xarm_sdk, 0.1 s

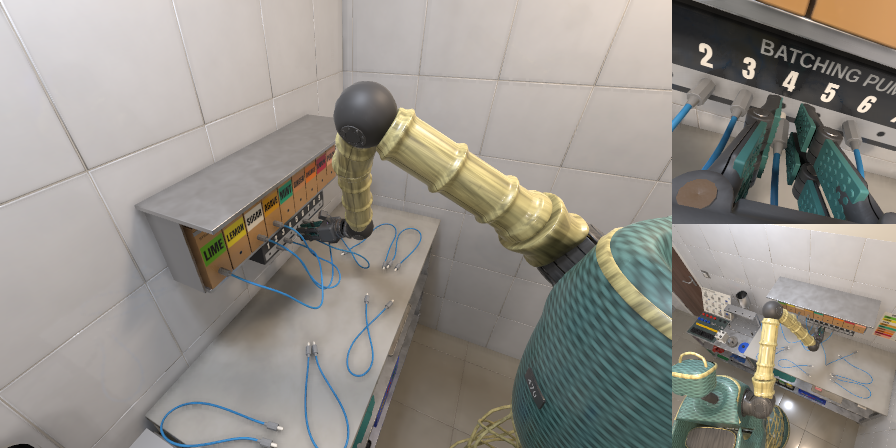R 724 -582 246, 87 -32 -37, -34 -94 0, 16. Base. Camera 501 319 919, 10 -81 -57, -99 -10 -2
arm.set_servo_cartesian([723.6, -581.6, 246.0, -179.7, -68.1, -20.5])
arm.set_gripper_position(122)
base.move(0.0, 0.0, 0.0)

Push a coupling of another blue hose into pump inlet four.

arm.set_servo_cartesian([734.2, -584.5, 246.1, -179.5, -68.1, -20.6])
arm.set_gripper_position(3)
